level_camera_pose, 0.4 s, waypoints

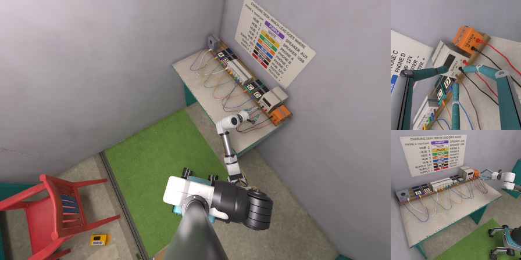R 422 975 519, 77 42 48, -36 91 -22, 39, tips 0 -25 200, 23 13 199, -22 13 200. Base. Camera 1142, -1 93 36, 100 1 0
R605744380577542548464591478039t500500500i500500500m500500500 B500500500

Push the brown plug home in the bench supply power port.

R609750389580533550472594483015t500512499i490495499m511494499
